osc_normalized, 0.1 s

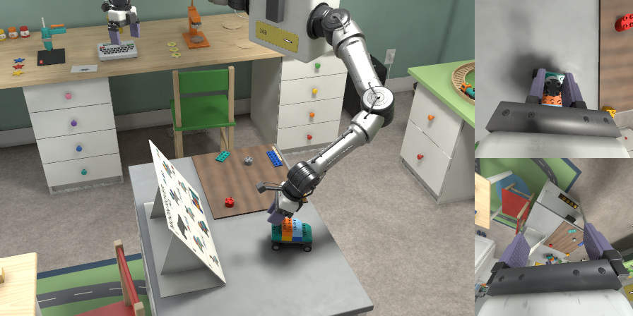R 526 -347 437, 6 10 -99, -97 -22 -8, 94. L 583 437 108, 29 -33 -90, -75 -67 0, 30. Base. Camera 1530 1174 1206, -58 -55 -59, -69 72 1

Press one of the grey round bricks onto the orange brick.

[0.000, 0.000, 0.000, 0.000, 0.000, 0.000, -1.00, -0.006, 0.006, -0.012, 0.000, 0.000, 0.000, 0.97, 0.000, 0.000, 0.000]
